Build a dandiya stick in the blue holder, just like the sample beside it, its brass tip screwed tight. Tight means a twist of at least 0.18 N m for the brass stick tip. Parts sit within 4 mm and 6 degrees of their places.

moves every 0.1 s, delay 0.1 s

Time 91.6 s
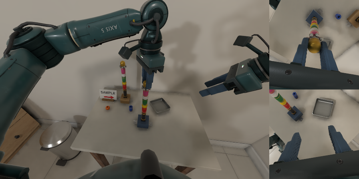C540 R563559321456580540567500574057e631552251 L511561328500600500467500594030e439521317

hold
L500499500500496500500
L500499500500477500500
L500500500499456500500
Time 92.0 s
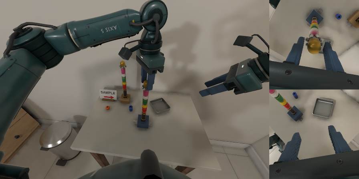C540 R563559321456580540567500574057e631552251 L511561328500600500461500592040e439521317

L500500500499445500500
L500499500499443500500
L500500500499443500500e498489497
L500500500499443500500
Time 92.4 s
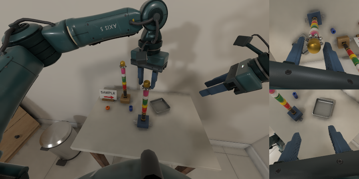C540 R563559321456580540567500574057e631552251 L511561328500600500406500535040e438518316

L500500500499443500500
L500500500499443500500
L500500500500444500500
L500500500500444500500
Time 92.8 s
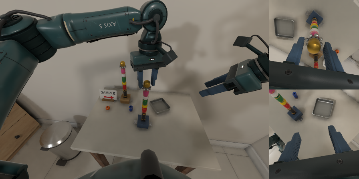C540 R563559321456580540567500574057e631552251 L511561328500600500412500452040e438514315

L500500500499443500500e500487495
L500499500499443500500
L500499500499443500500
L501500500499443500500
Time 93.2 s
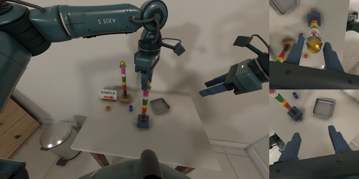C540 R563559321456580540567500574057e631552251 L511561328500600500478500402040e438509313

L500500500499443500500
L500500500500444500500
L500500500500444500500e501486493
L500500500499443500500
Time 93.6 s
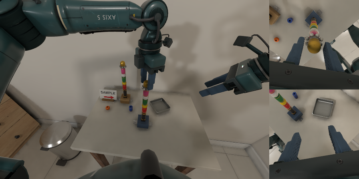C540 R563559321456580540567500574057e631552251 L511561328500600500559500419040e438504311

L500500500499443500500
L500500500499444500500
L500499500500443500500
L500499500500443500500e504484490
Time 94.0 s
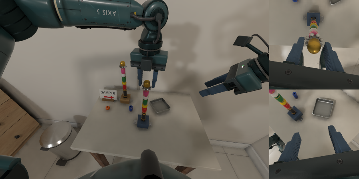C540 R563559321456580540567500574057e631552251 L511561328500600500600500491040e439499308

L501500500499444500500
L501500500499444500500
L500500500499443500500
L500500500500443500500
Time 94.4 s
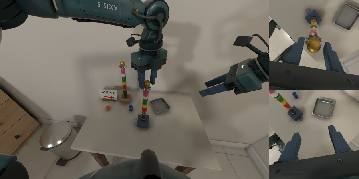C540 R563559321456580540567500574057e631552251 L511561328499600500572501569040e442492303

L500500500500443499500e508483487
L500500500499447499500
L500500500499467500500
L500500500
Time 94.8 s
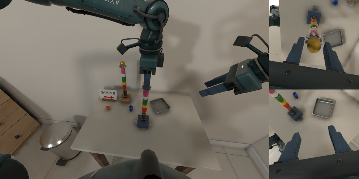C540 R563559321456580540567500574057e631552251 L511561328500600500502500600040e445487299

hold
hold
L500500500500500500500
L500500500500500500460
hold
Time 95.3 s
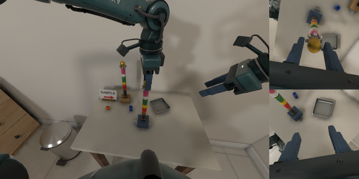C540 R563559321456580540567500574057e631552251 L511561328500600500498500600040e445487299

hold
hold
hold
hold
